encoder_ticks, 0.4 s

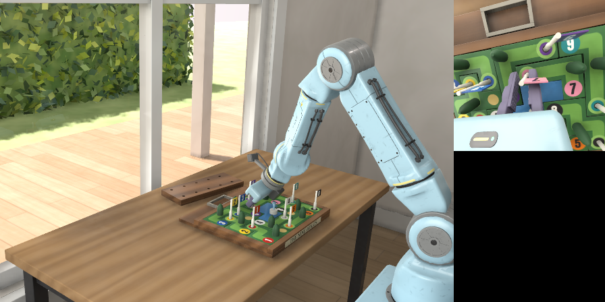R joints -6 33 -20 125 124 20 39, 573 -79 825, 57 -3 -82, 1 -100 5, 17. Torso joints 424. Base. Camera -131 1047 1407, 56 -77 -31, -80 -60 5
1981,2420,1816,3468,3463,2278,2492,17,424,0,0,2048

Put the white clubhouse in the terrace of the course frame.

2019,2366,1845,3502,3401,2260,2510,17,424,0,0,2048
